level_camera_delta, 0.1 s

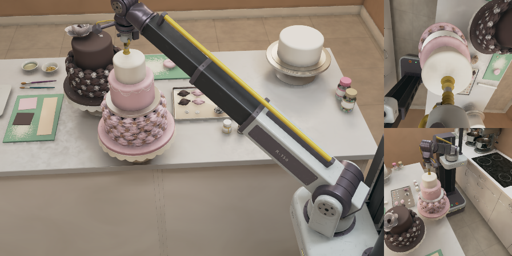R -220 903 1312, -7 100 6, -47 -9 88, 40. Camera 1374, 0 69 72, 100 0 0

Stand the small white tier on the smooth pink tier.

R479470469
